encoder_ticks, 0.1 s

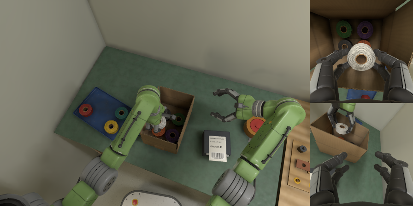R joints 31 9 72 26 115 -142 32, 578 -260 1113, 26 79 -56, 90 0 43, 66, tips 19 -41 147, 18 41 147, -18 41 147, -18 -41 146. L joints -26 -3 76 41 57 -140 69, 507 -21 1013, 6 -7 -100, -98 21 -7, 55, tips 19 36 147, 18 -36 147, -18 -34 146, -18 34 146. Torso joints 770. Base. Camera 190 -119 1901, 41 13 -90, 16 -98 -6
2402,2154,2864,2347,3352,437,2413,66,19,-41,147,18,41,147,-18,41,147,-18,-41,146,1753,2012,2912,2519,2693,451,2831,55,19,36,147,18,-36,147,-18,-34,146,-18,34,146,770,0,0,2048

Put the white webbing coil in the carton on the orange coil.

2402,2151,2867,2347,3353,436,2414,66,19,-42,147,18,41,147,-18,41,147,-18,-41,146,1745,2032,2830,2506,2633,503,2796,41,19,25,145,18,-21,144,-18,-21,144,-18,21,144,770,0,0,2048
